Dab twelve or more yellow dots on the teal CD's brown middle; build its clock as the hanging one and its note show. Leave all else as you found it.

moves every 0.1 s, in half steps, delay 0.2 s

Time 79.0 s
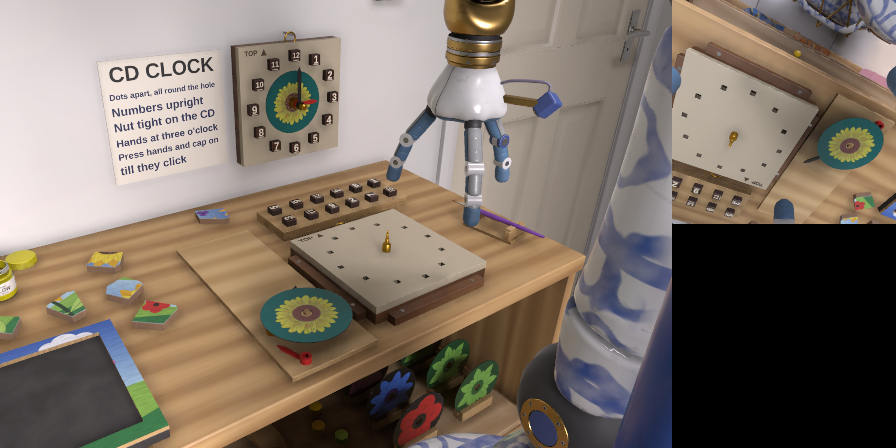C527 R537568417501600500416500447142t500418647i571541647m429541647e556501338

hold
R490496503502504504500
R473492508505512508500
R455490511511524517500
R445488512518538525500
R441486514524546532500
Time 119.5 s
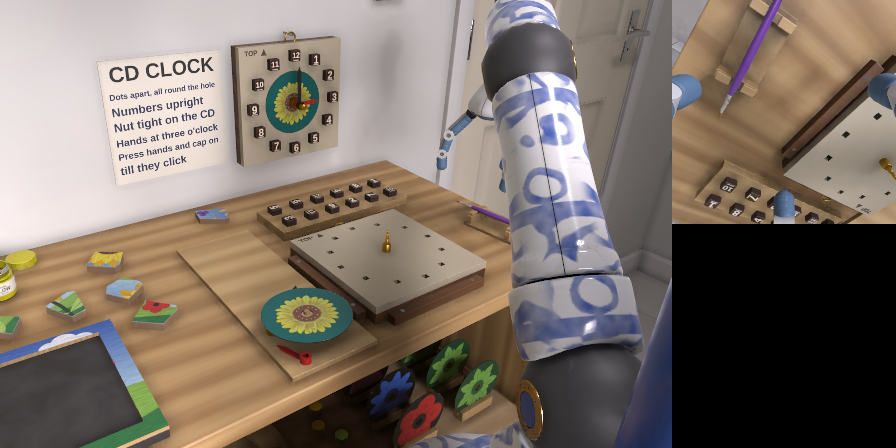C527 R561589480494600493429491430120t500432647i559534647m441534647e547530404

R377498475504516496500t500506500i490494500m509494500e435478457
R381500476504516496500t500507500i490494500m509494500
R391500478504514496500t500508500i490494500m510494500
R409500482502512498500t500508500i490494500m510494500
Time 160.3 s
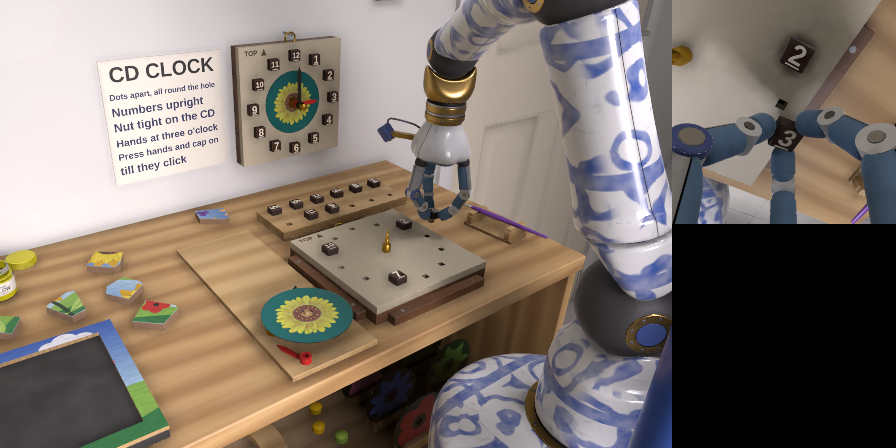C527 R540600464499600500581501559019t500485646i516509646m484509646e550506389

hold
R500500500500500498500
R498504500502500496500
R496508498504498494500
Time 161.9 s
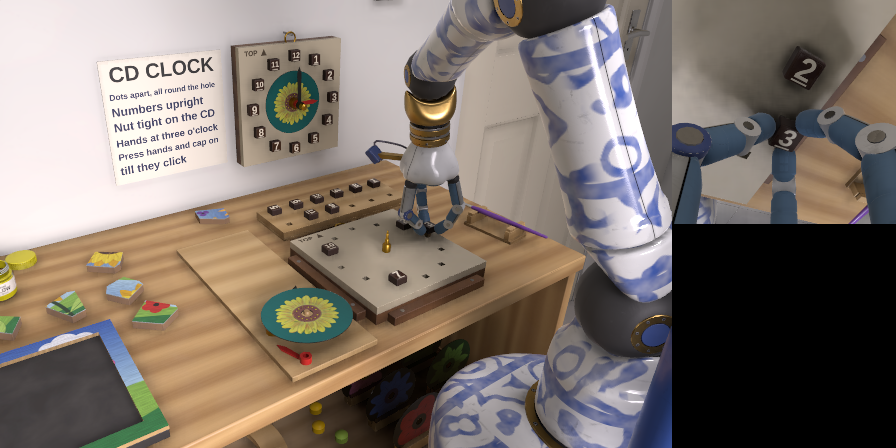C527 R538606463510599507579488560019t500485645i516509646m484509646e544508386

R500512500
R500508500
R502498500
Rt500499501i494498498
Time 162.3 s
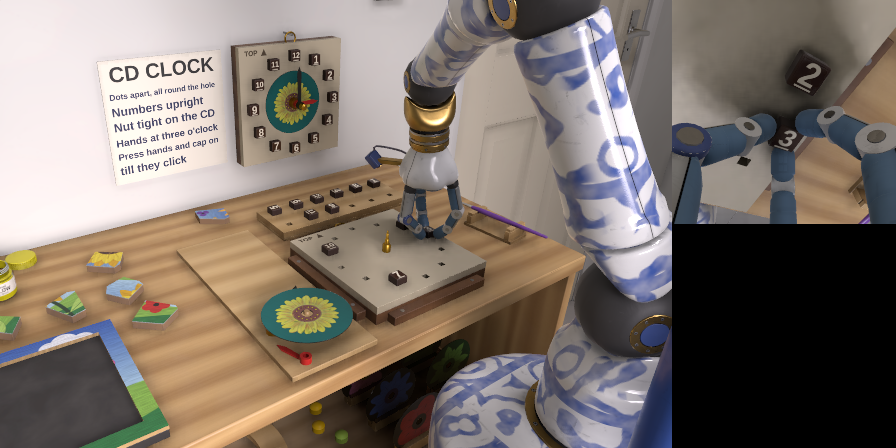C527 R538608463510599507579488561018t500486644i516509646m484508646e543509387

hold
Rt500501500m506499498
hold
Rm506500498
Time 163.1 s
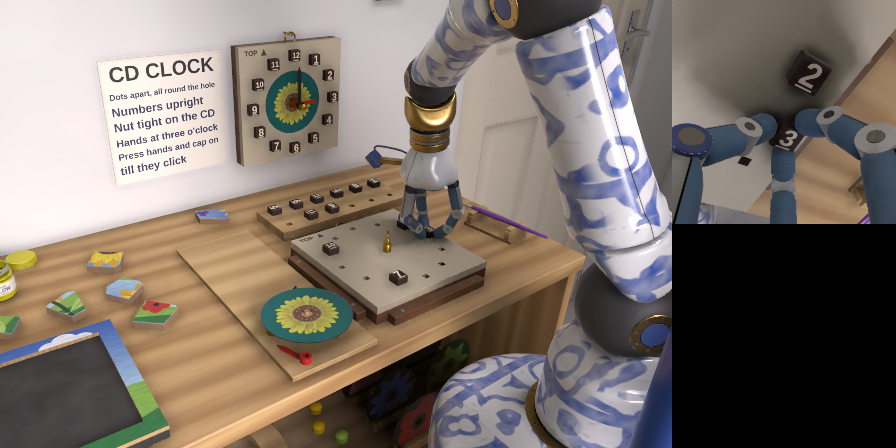C527 R538608463510599507579488560018t500486645i516508646m484509646e543509387

Rt500498500i501501500m499501500
Rt500497500i502501500m498502500
Rt500496500i502502500m498502500
Rt500491501i505504500m495503500
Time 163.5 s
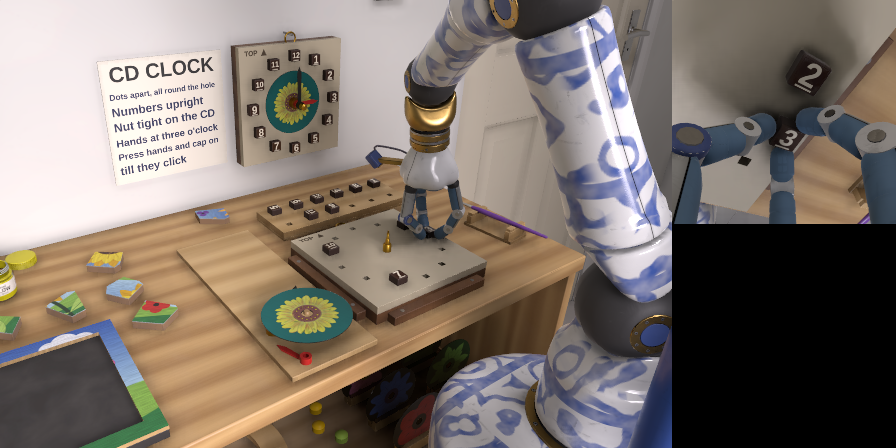C527 R538608463510599507579488560020t500485645i518509647m483508646e543509387

Rt500490502m496503500
Rt500489502
Rt500491502i501501500
Rt500491502
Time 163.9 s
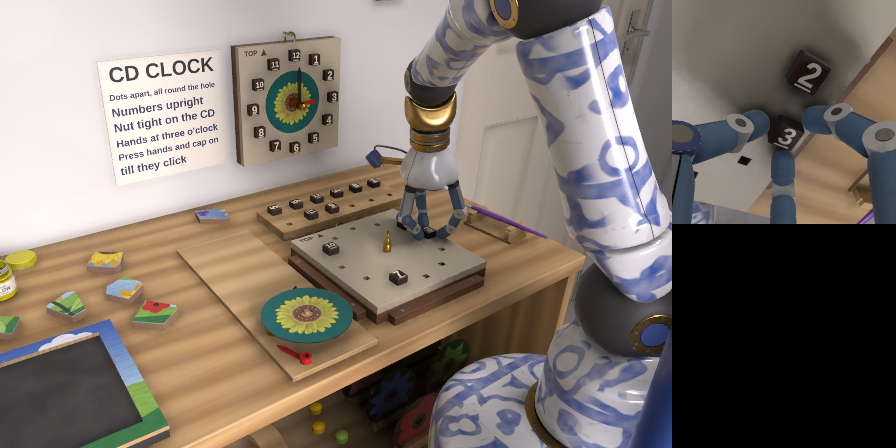C527 R539608463510599507579488560031t500479645i521512647m479511646e543509387

hold
R498494500t500493502
R498474500
R483456507498500500500t500499501
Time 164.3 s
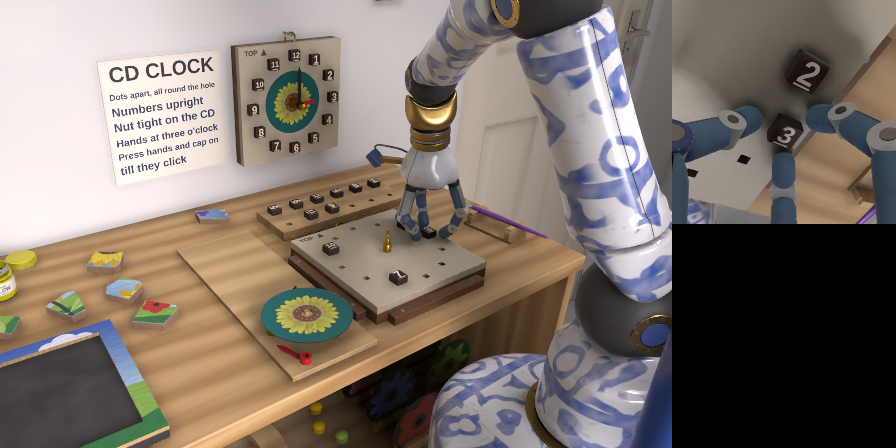C527 R539608463510599507579488560036t500474645i523513647m478513646e543509387

R454448521498500502500t500504500
R423460537496502504500t500505499
R403480545496502506500t500504499
R394496549495502508500
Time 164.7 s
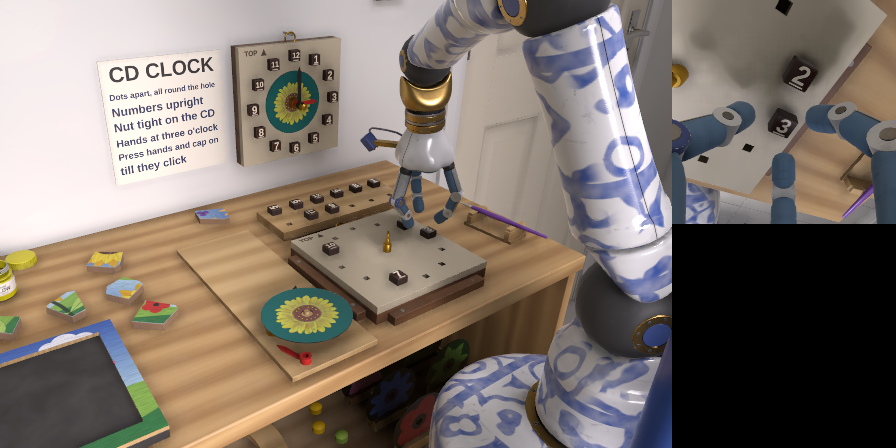C527 R534600465509599507579489560039t500470647i523513647m478513646e544509386

R390502548495502510500
R390502548495502510500
R394504549495502510500
R405508543
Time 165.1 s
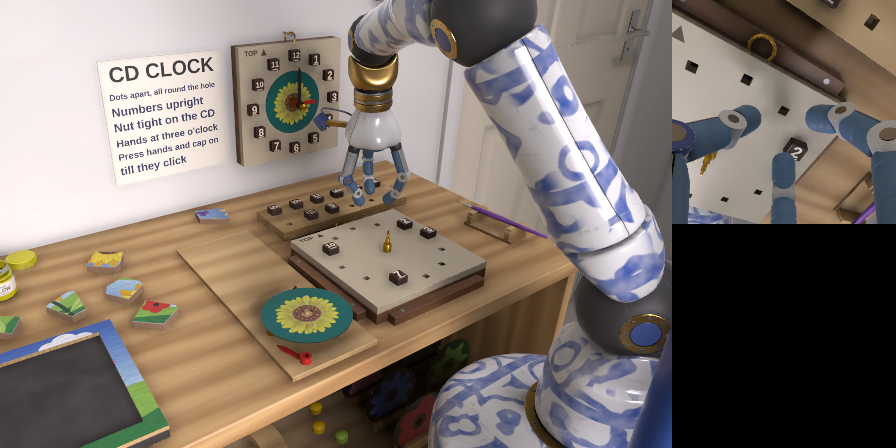C527 R513597474505600503580494560036t500473646i523513647m478513646e530517396

R423516535498500506500
R446522524
R475530512e483526513
R494528504
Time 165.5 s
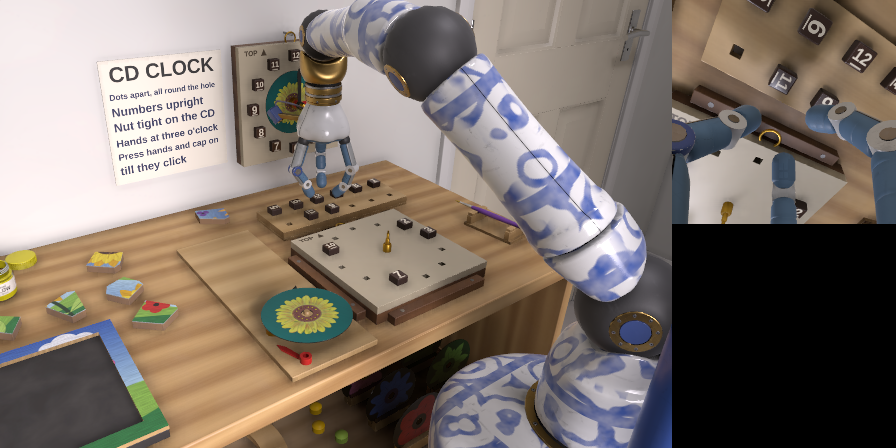C527 R493599483502600500581499559036t500473646i523513647m478513646e522529407

R500514500
hold
R500500500
R500500500
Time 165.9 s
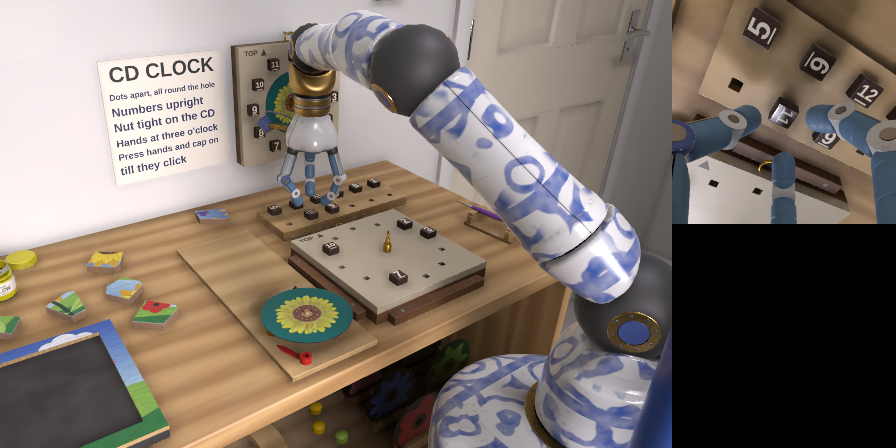C527 R490604484501600499581500559036t500473646i523513647m478513646e519533409

R500508500t500501499i498499499m502499499
R502522500t500504499i494497498m505497498
R502532500t500501500i498499500m501500500
R502534500500502500500t500503499i496498498m504498499
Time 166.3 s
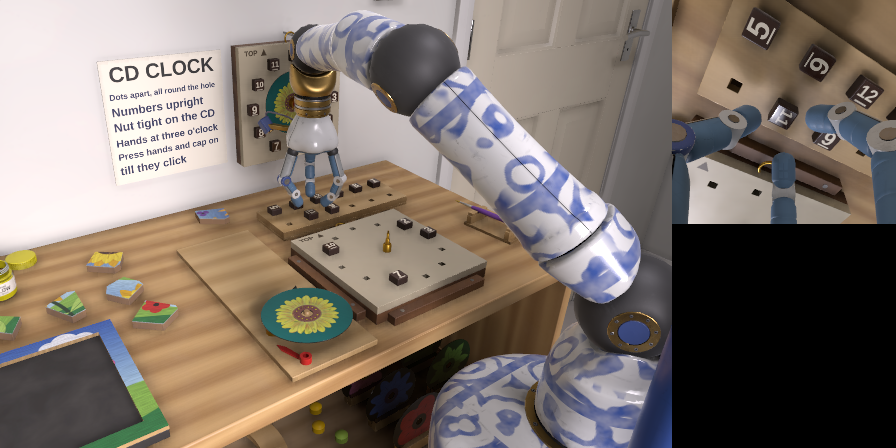C527 R490605484500600500581500559036t500474646i522513647m478512646e519533409

R502524500t500499501i503502501m497502501
R500512498
Rm497502501
hold
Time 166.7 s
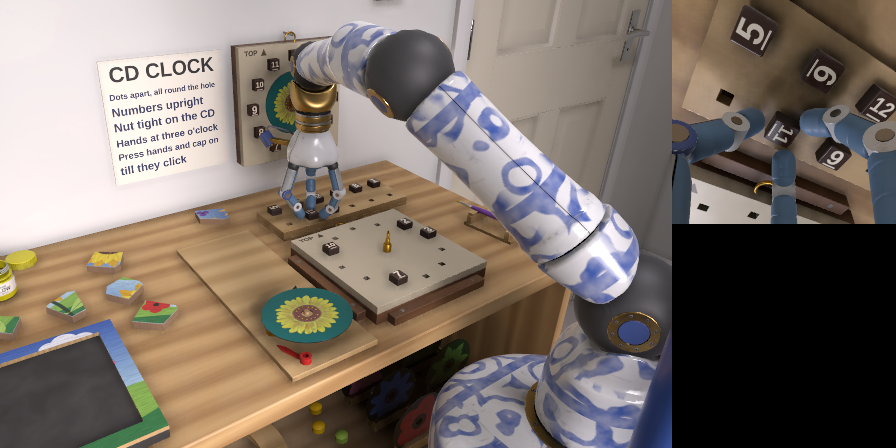C527 R490611484500600500581500559029t500476646i519511645m481511645e518534409

hold
Rt500505500i497498500m503498500
Rm508495500
Rt500505500m504498500
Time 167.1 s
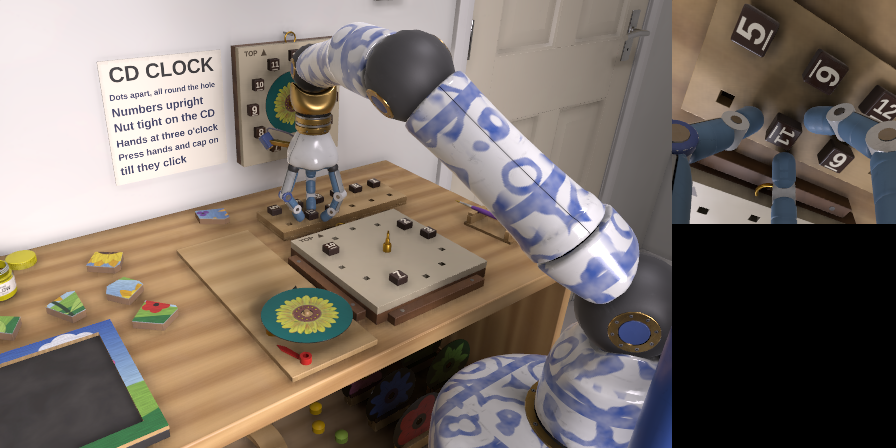C527 R490612484500600500581500559034t500475646i521512646m478513646e518534409

Rt500505500i496498500m504498500
Ri497498500m503498500
Ri496498500
Rt500502499i498499499m502499499
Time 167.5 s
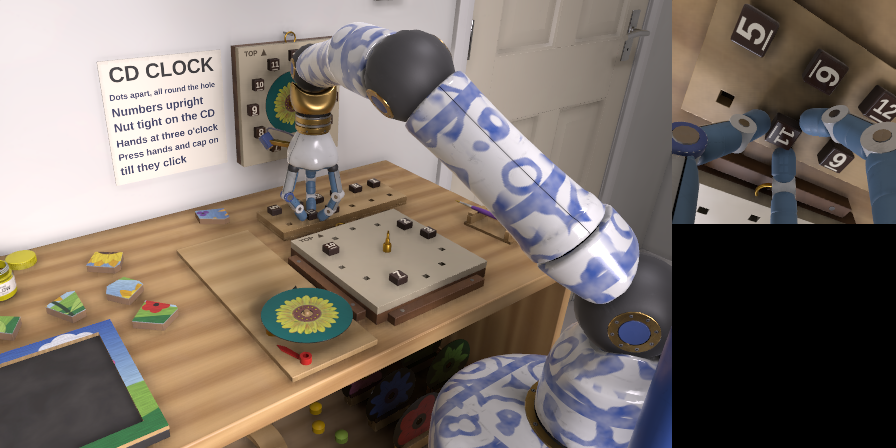C527 R490612484500600500581500559024t500481647i518511646m483510646e518534409

Rt500504498i495497497m505497497
hold
Rt500504499i494497498m506497498
Rm506498498
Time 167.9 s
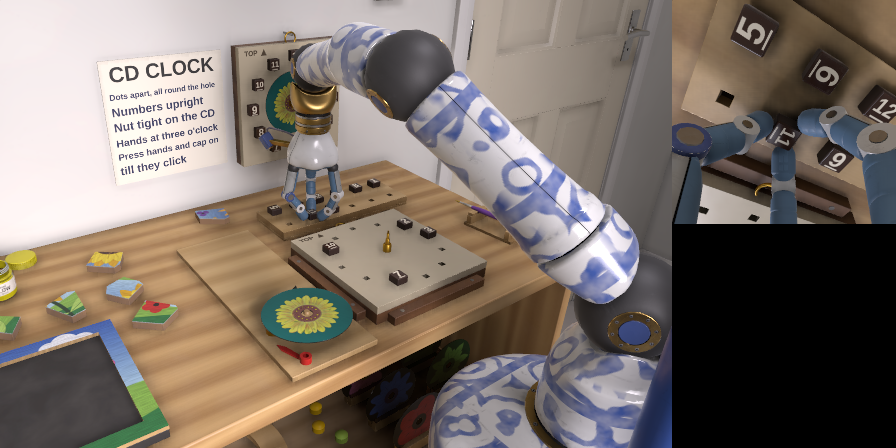C527 R490612484500600500581500559021t500483646i517510646m484509646e518534409

hold
R500492502
R500476502i494499498
R502460498500490500500
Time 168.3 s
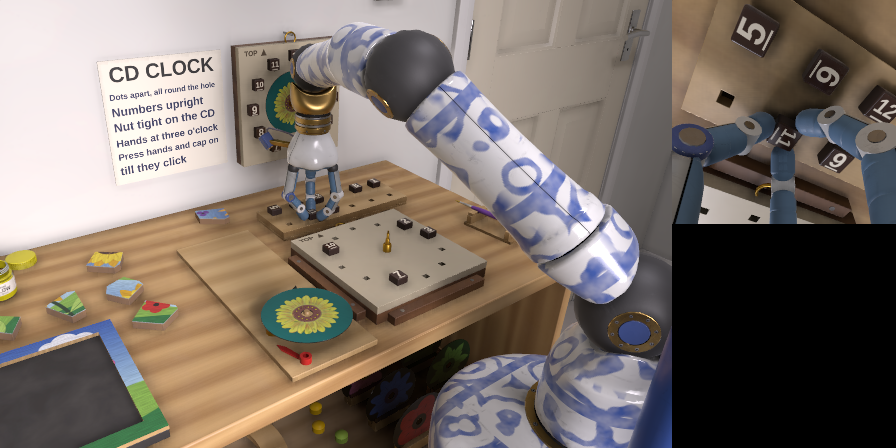C527 R490612484500600500581500559019t500484646i517509646m484508646e518534409

R505448490500470500500
R507450484500450500500m507499498
R508460476500440500500
R510472473500434500500i493499497m507499497
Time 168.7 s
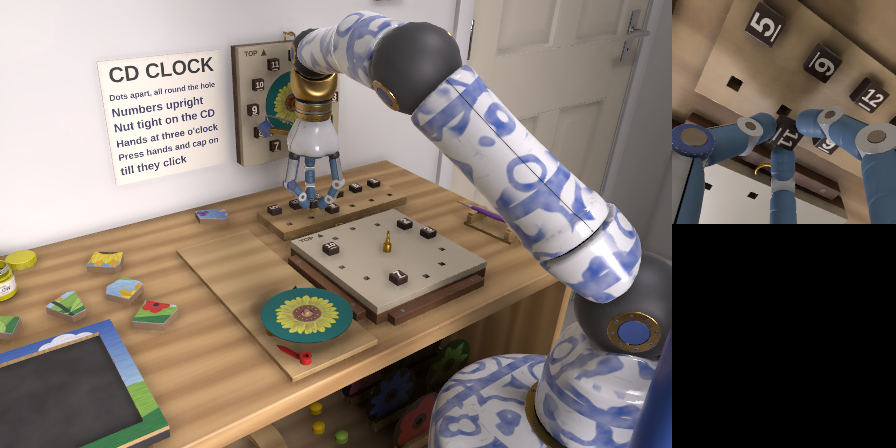C527 R491605484500600500575500566018t500485646i516509646m484508646e520531408

R512480467500434500500e522468473
R515484465500434500500
R517490463500434500500i494499498
R517492461500432498500
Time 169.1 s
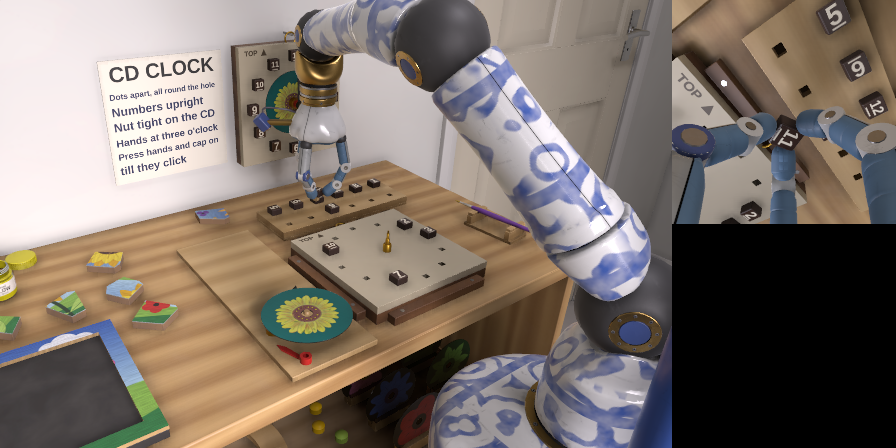C527 R493598478500600500539500592018t500485646i516509646m485509646e526524404

R515496461500434498500t500501499
R515496461500434500500
R517496463500434500500
R517500461500436500500i493499498
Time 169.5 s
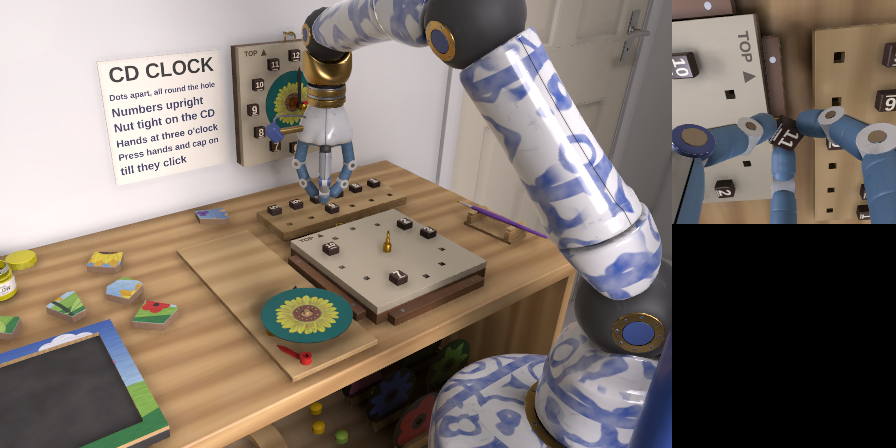C527 R496596470500600501492499600018t500485646i517509646m485509646e532517399

R517506457500444498500
R515514463498458498500i493499497
R507524480498478500500m507499498
R502526494500494500500
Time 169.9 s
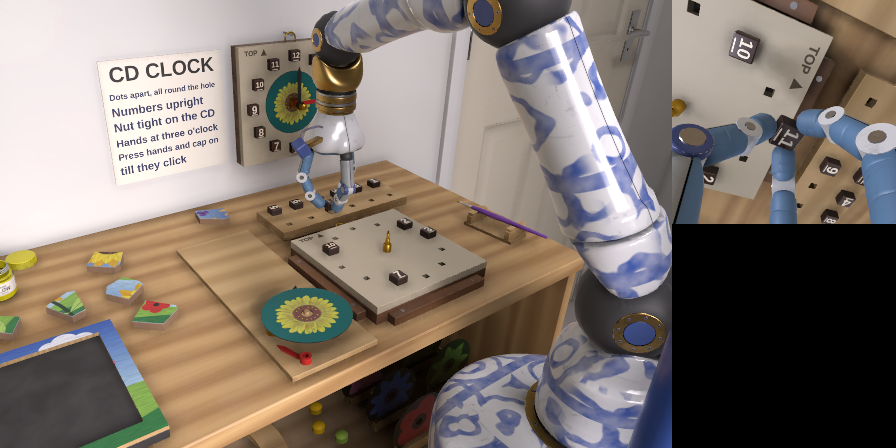C527 R500597462500600501449499586018t500485646i517509647m485509646e541511395

R502516498
R500504500
hold
Rt500501500
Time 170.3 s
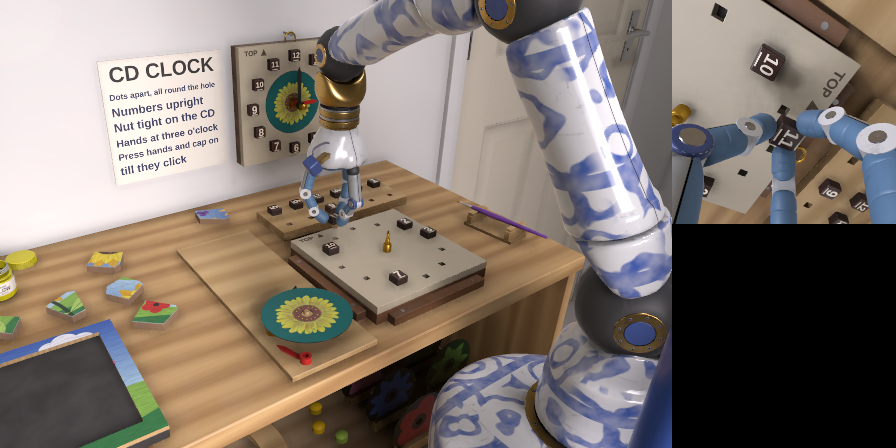C527 R501601460500600501441499580018t500485646i516509646m484509646e542511394

R500500500
R502504500504500502500
R502510498506500502500
R502510496508498503500
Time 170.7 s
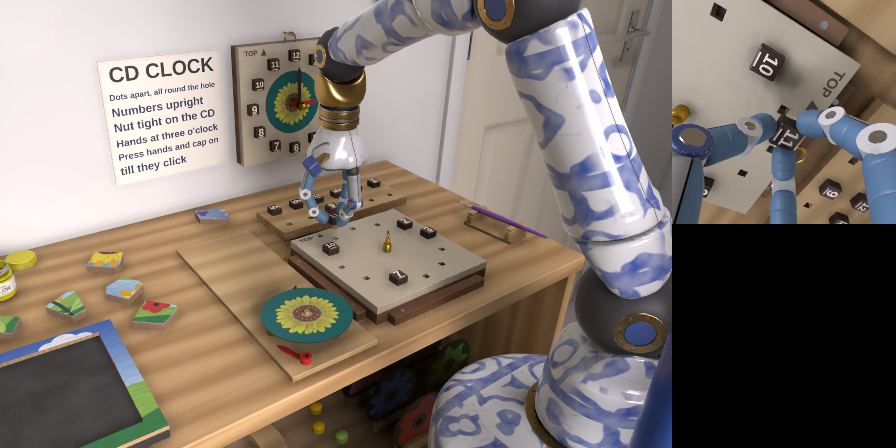C527 R500601460500600501441499581018t500485646i516509646m484509646e541511394

R502510498508498503500t500500499
R502510498508500503500
R502510498506500502500
R500510500t500500501
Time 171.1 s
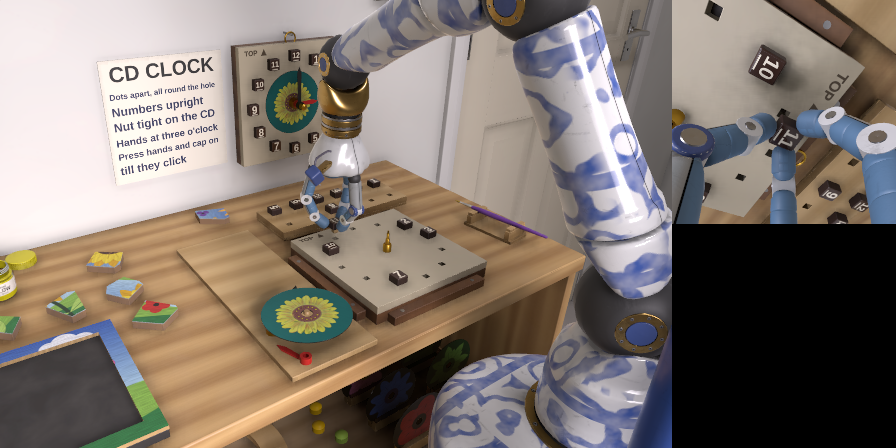C527 R501603459498600506440494580018t500485646i516509646m484509646e543510392

R502510500t500503499i495497498m506497497
R500512500t500503499
R500512500e490502495
R500510500i494498498
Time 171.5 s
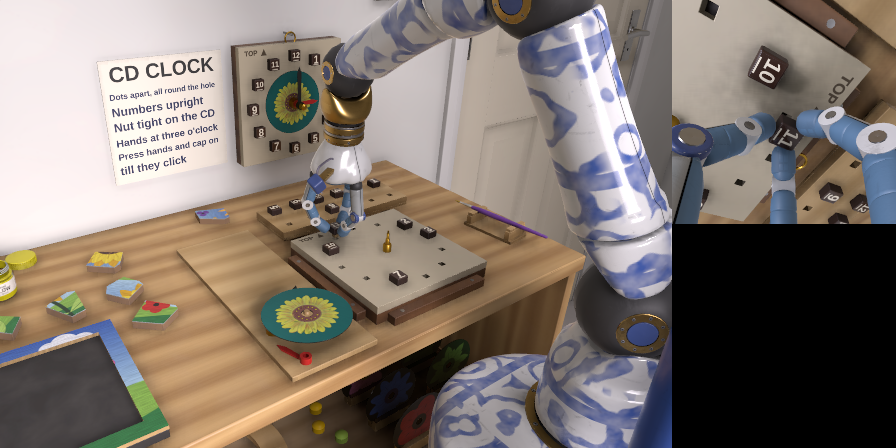C527 R501605460497600508440492580018t500485646i516509646m484508646e544509392

R500510500m505498498
R502510500
R500510500
R500500500
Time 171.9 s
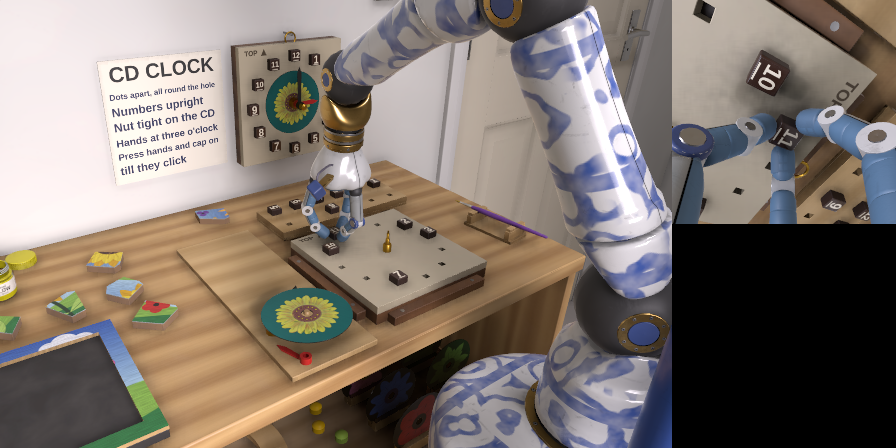C527 R501608459497600508440492580018t500485646i517509646m485508646e542510392

hold
Rt500501500i493498497m506499497
Rm507500498
hold
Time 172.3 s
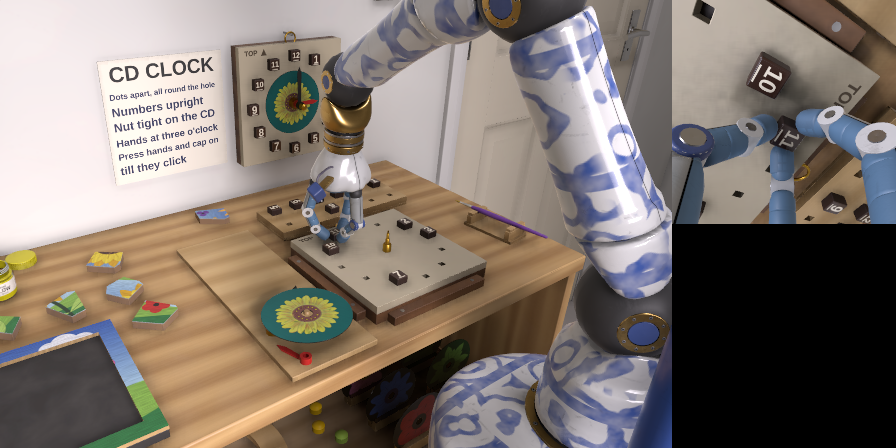C527 R501608459497600508440492580017t500486645i517509646m484507646e542510392

Ri494499498m506500498
hold
Rt500501500i498500499m502500499
Rt500499500i501500500m499500500
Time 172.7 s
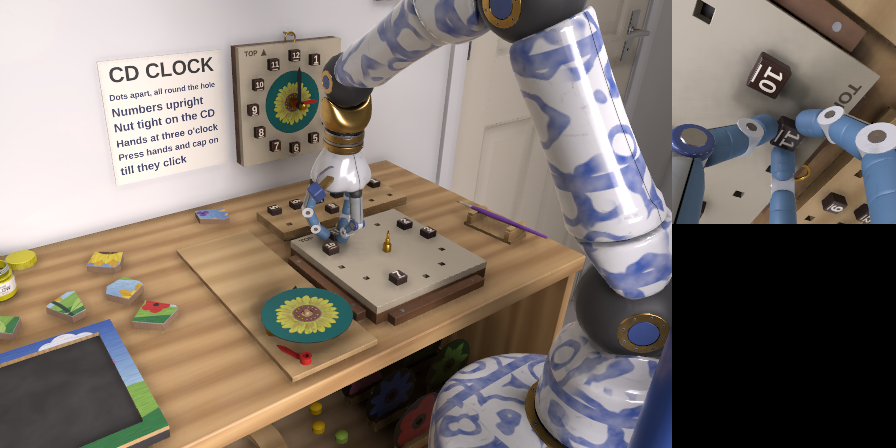C527 R501608459497600508440492580017t500486645i516509646m484508646e542510392

Rm499501500
Rt500497500i501501500m499501500
Rt500497500i502501500m498501500
Rt500494501i504502500m496503500
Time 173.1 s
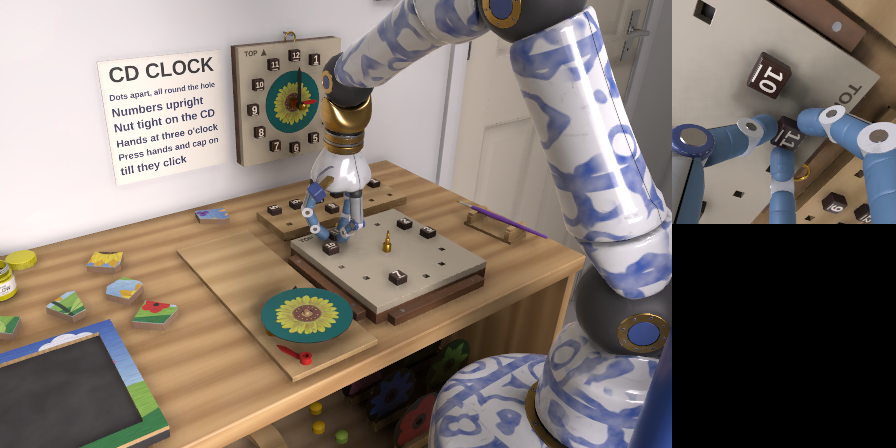C527 R501608459497600508440492580019t500486645i518509646m483508646e542510392

Rt500489501i505503500m495504500
Rt500488501i503503500
Rt500488501
Rt500490502
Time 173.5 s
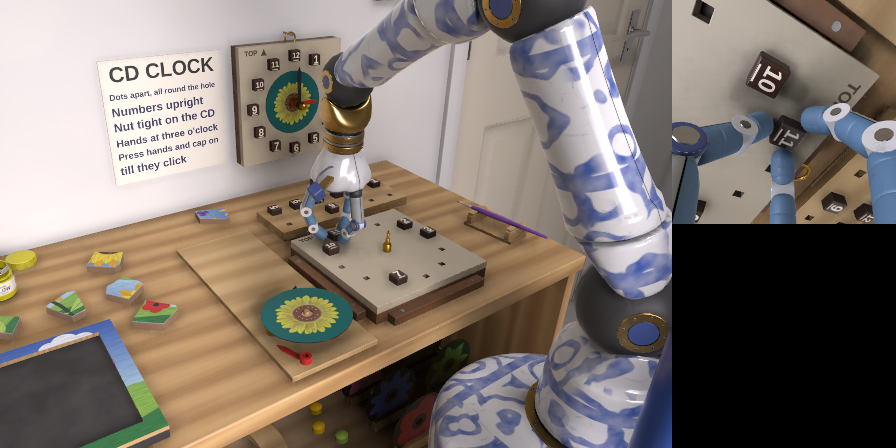C527 R501608459497600508440492580028t500481645i521511646m480511646e542510392

hold
R500500500
R500486500t500495502
R500466502t500496502
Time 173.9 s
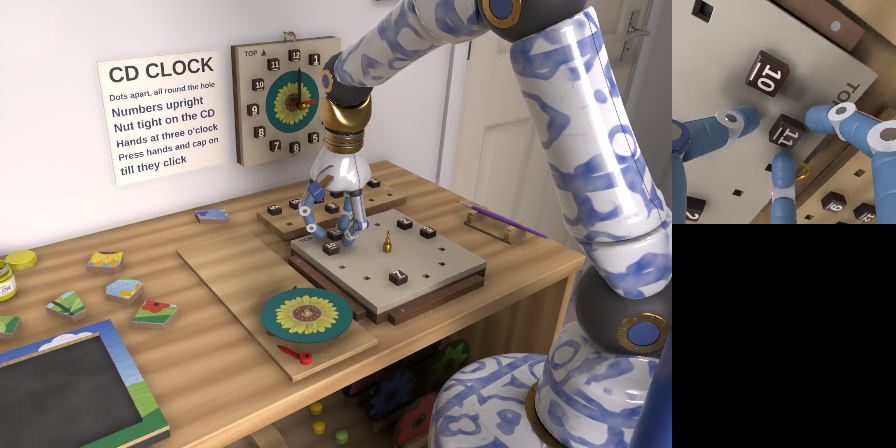C527 R501608459497600508440492580037t500473645i522513646m478513646e542510392

R500452524t500502500
R502448554498500500500t500505499
R502464586496500498500t500505499
R503484604494500498500
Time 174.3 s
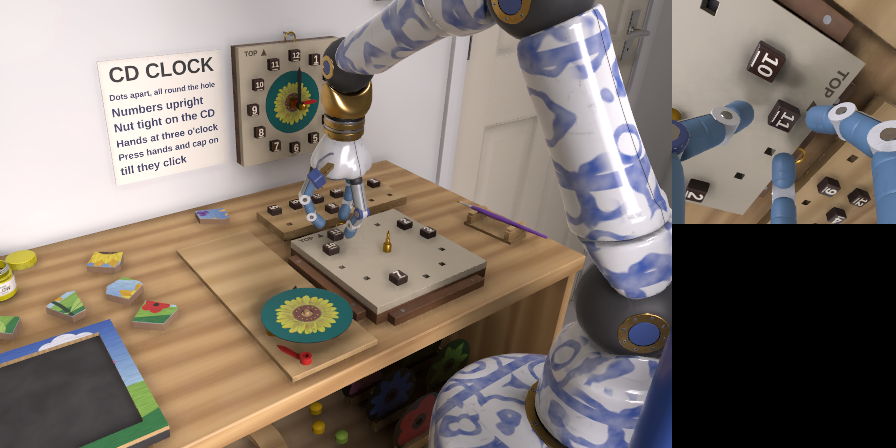C527 R501602461497600509440491580040t500468647i522513646m478513646e543509392

R502500612494502500500t500502500
R504504615494502500500
R502504608496500500500
R503504602496500500500
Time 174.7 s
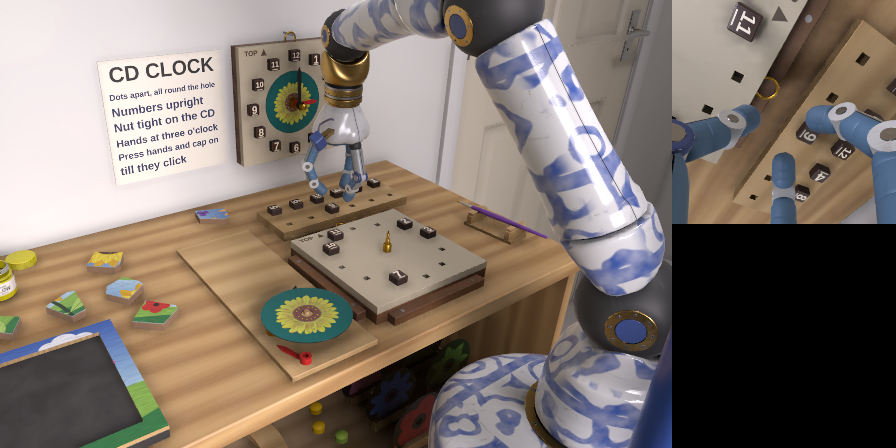C527 R502597481499600504441496580036t500473646i522513646m478513646e536517406

R500512588
R497522570500502500500
R495526542
R494528522
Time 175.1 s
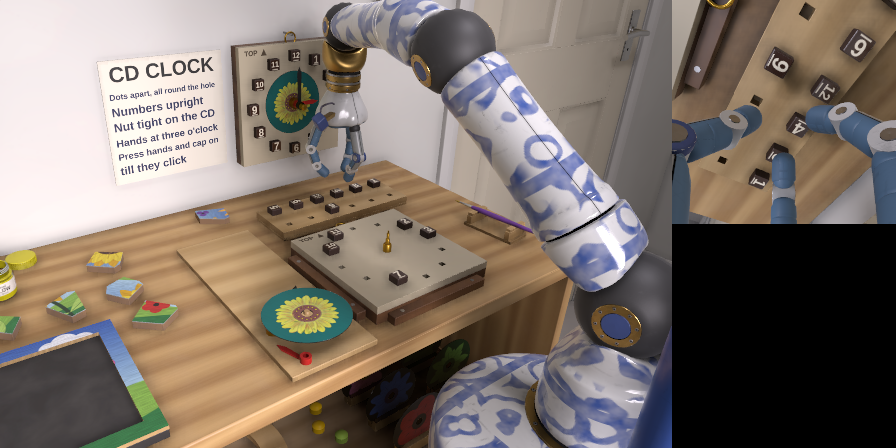C527 R502599502500600500441500581036t500474647i522513646m478513646e532532425

R495520508
hold
hold
hold
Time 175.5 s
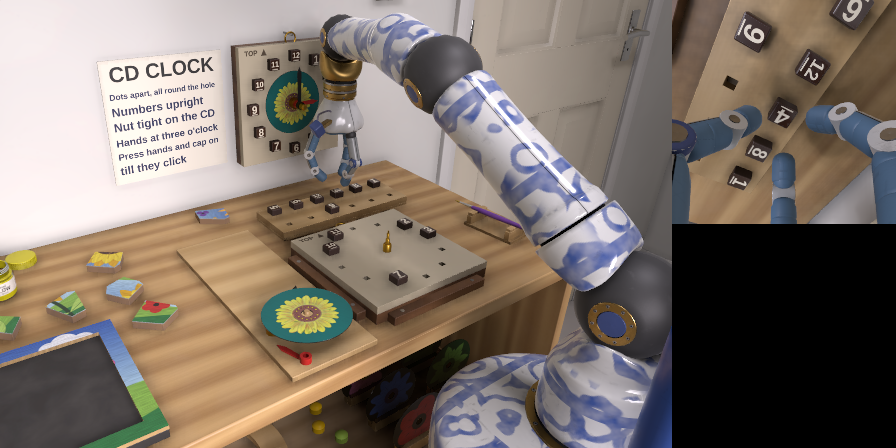C527 R501604508500600500441500581036t500474647i522513646m478513646e531539431

R502516502t500501500
R502532502
R502536502
R500528500
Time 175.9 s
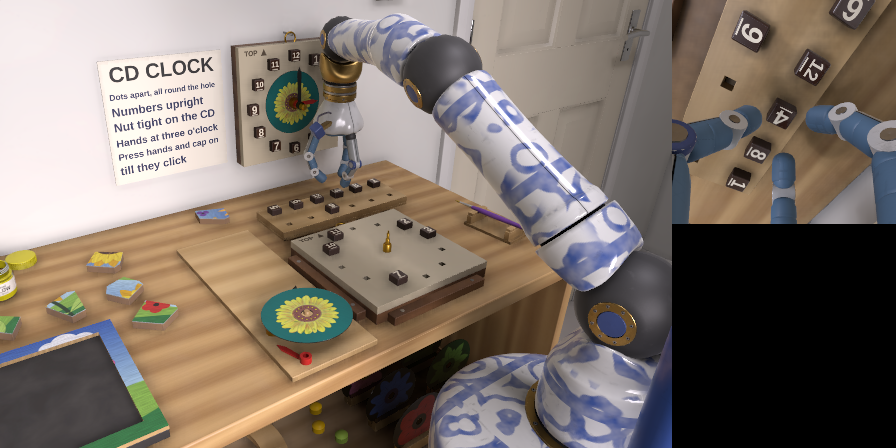C527 R501605508500600501441499581036t500474647i522513646m478513646e531539431

R500516498
R500506500
hold
hold
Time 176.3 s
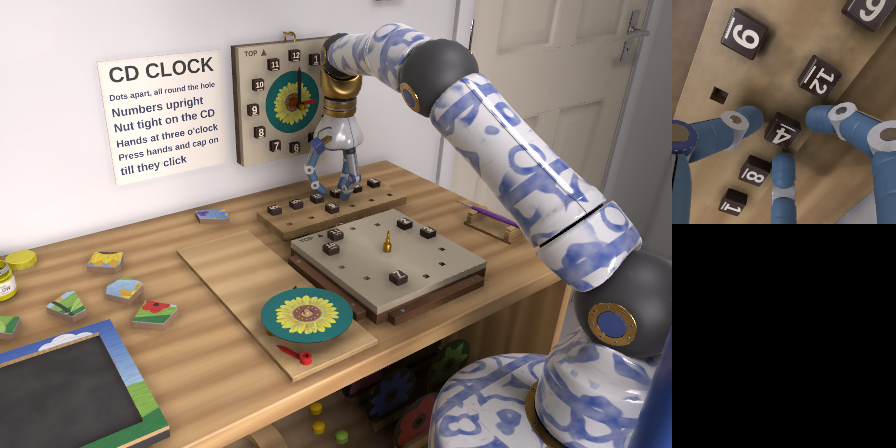C527 R501611508500600501441499581035t500475647i522513646m478513646e530540432

Rt500503500i498499500m502499500
Rt500505500i493496500m507496500
Rt500505500i496498500m504498500
Rt500505500i496497500m504498500
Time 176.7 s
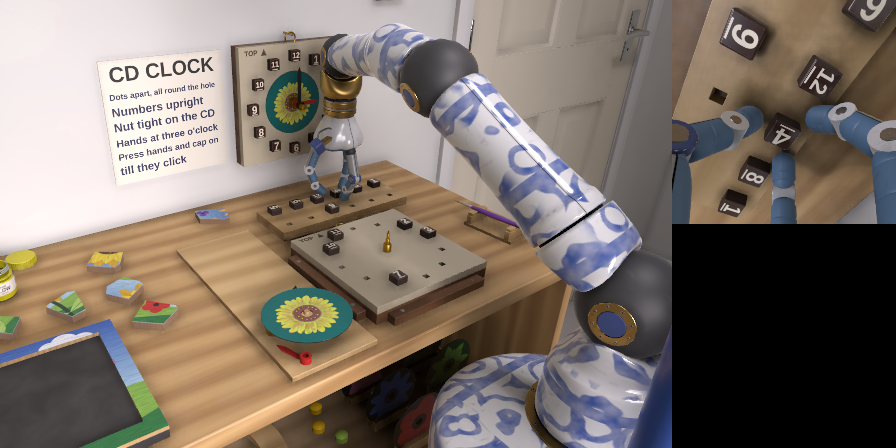C527 R501611508500600501441499581035t500475647i522513646m478513646e530540432

Rt500505500i496497500m504498500
Rt500503499i496497498m505497498
Rt500503498i494497497m506497497
Rt500504498i493497497m507496497
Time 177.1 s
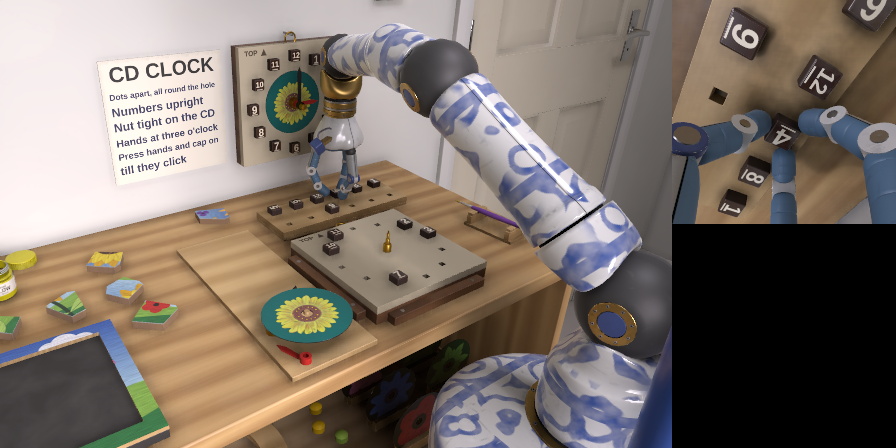C527 R502611508500600501441499581023t500482647i517510647m483510647e530540432

hold
hold
R500496500
R500482500
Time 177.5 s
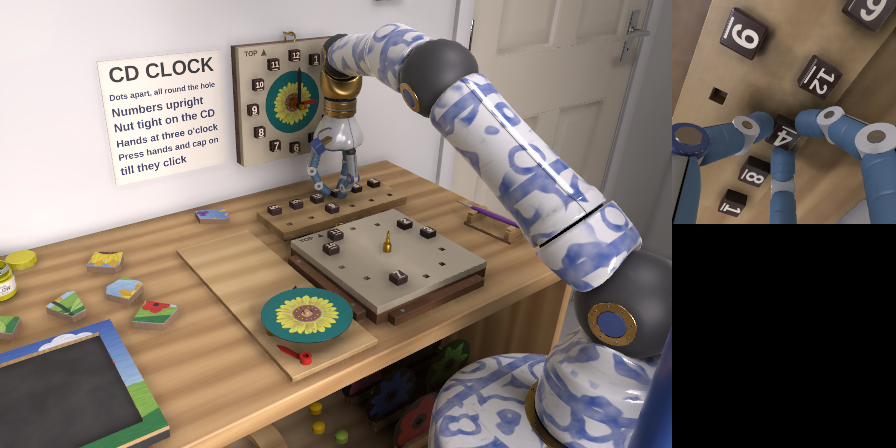C527 R502611508500600501441499581019t500483646i516508646m484508646e530540432

R502464498m507498498
R509440489500496500500e505478484
R520428473500486500500
R536446450500466500500
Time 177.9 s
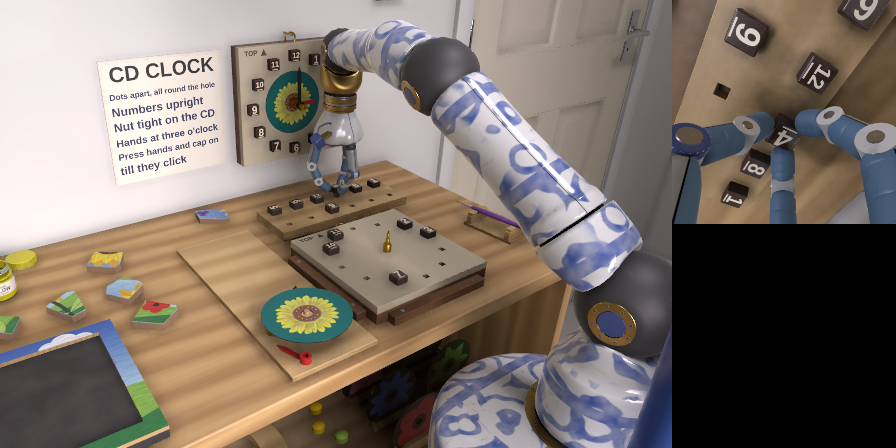C527 R502608508500600501441499581019t500483646i516508646m484508646e531539431

R551472431500446500500
R556490424498434500500
R556494422498430498500
R554496424500430498500
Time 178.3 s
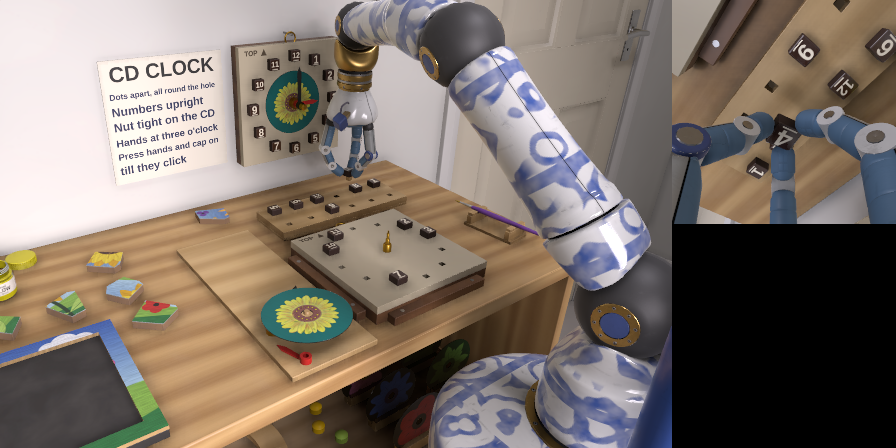C527 R508597499499600501425498566019t500484646i516508646m484508647e535526421

R553496426500432498500
R555496426498432498500
R555496426498432498500
R555496426498432500500
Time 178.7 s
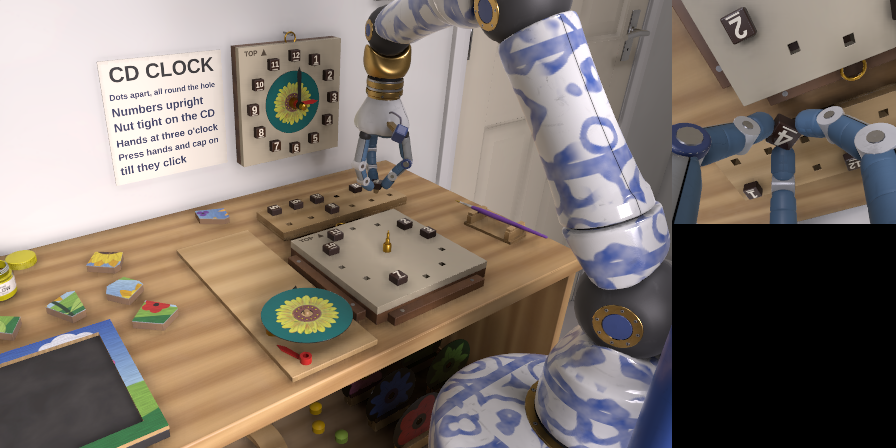C527 R520596483499600501402498522019t500484646i516508646m484508647e547513408

R553494426500432500500
R553496428500432500500
R553498428498436498500
R551504433498452498500
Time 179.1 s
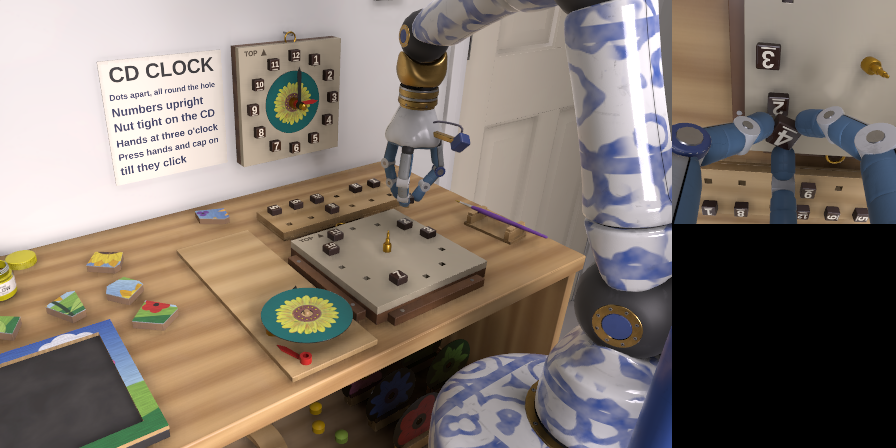C527 R531595468498600500404498473019t500484646i516508646m484508647e561505397

R542510445498472498500
R524522468
R509528489t500502500i493498498m508498497
R502520500500500500500
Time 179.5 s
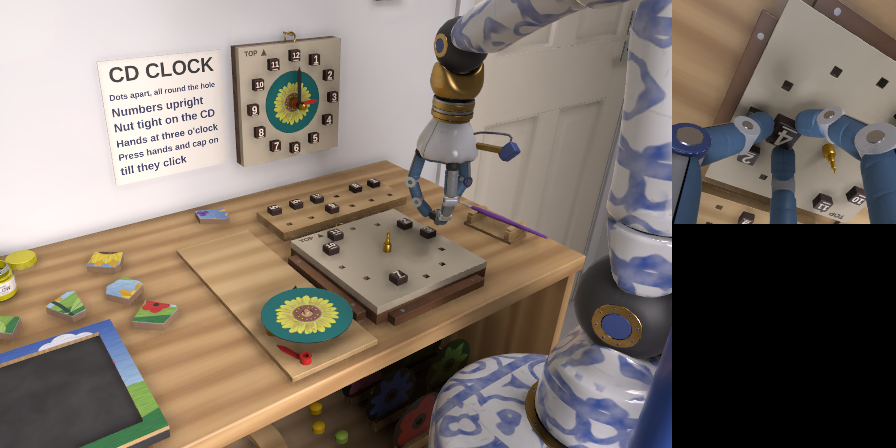C527 R541596454499600500419499442019t500484646i516508646m484508647e574501386

R500508500
R500500500500500500500t500502499
hold
R500500500
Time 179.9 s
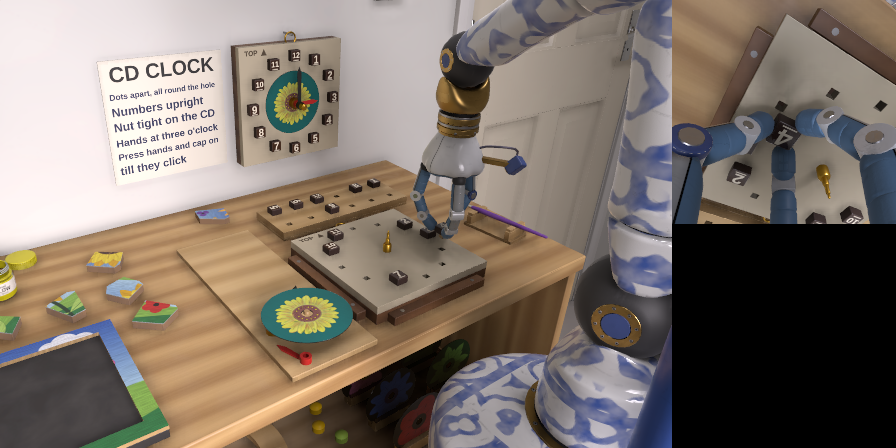C527 R543600453499600500419499441019t500483647i516509647m484509647e574501386

R500504500
R500506500498500502500
R502508502
R502508502
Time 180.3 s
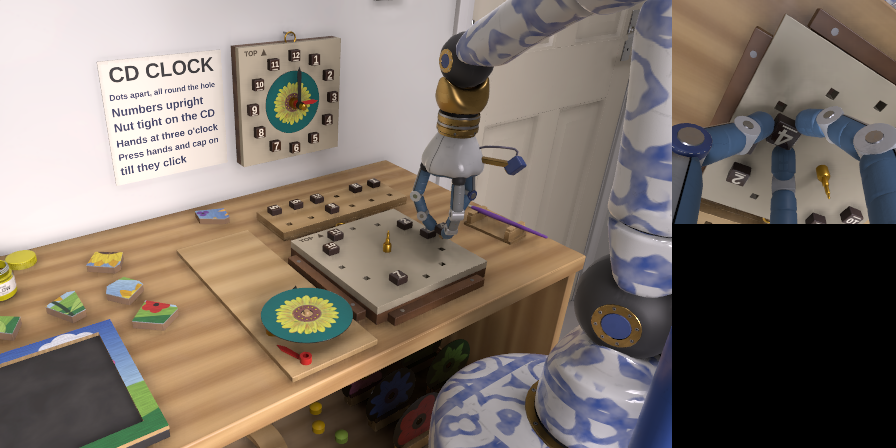C527 R543601453499600499419499441019t500483646i516509647m484509647e573501387

R502510500500500502500
R502508500
R504508502
R502508502498500502500
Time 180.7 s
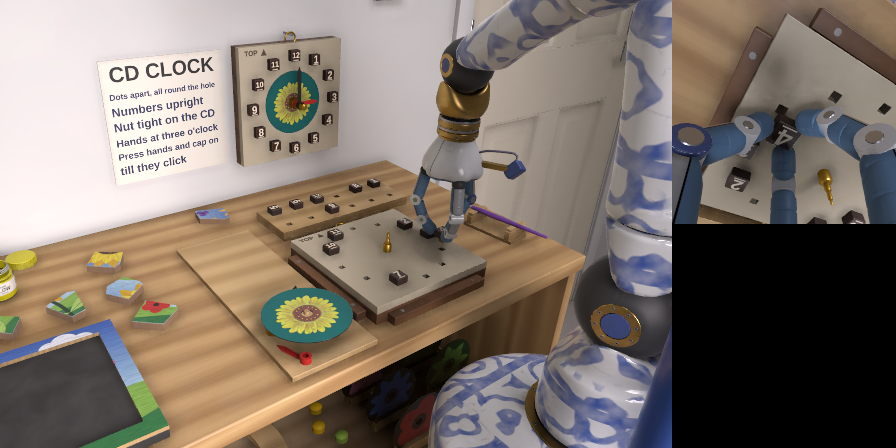C527 R543603453498600498420497441019t500483646i516509647m484509647e572501388

R502510500
R500510500500500500500
R500510500
R500512500
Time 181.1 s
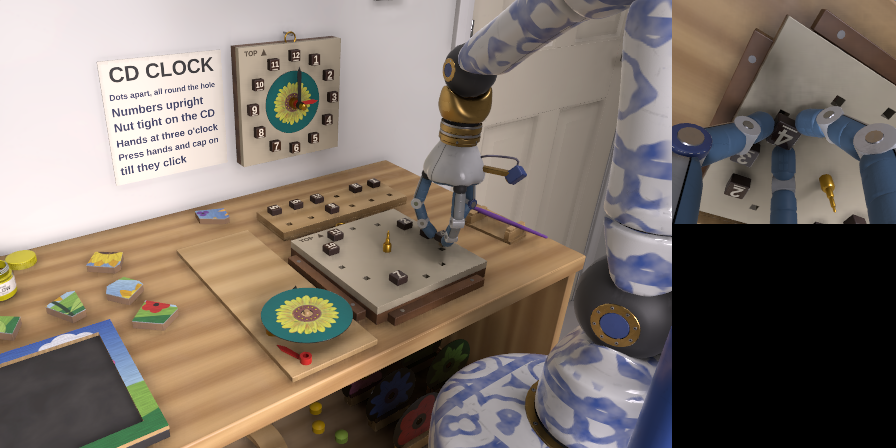C527 R543604453497600497420496441019t500483646i516509647m484509647e572502389

R500512500
R500510500
R500510500i492499497
R500510500
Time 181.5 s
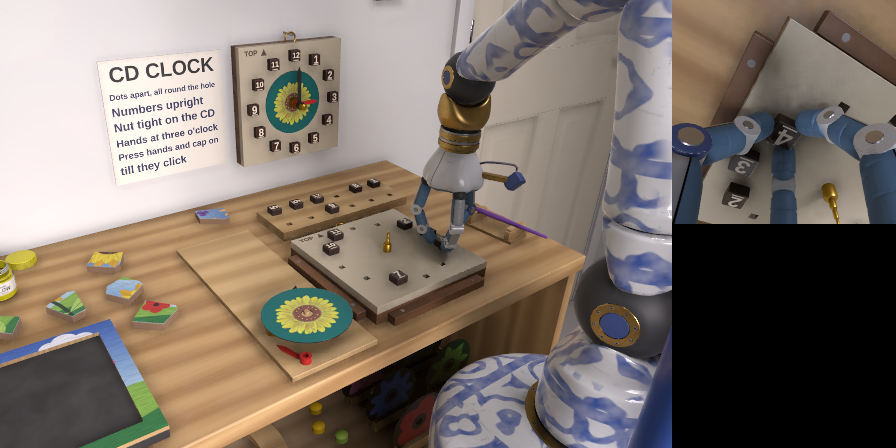C527 R543607453497600498420496441019t500483646i516509647m484509647e570502390

R500506500
R500500500t500501500
hold
hold
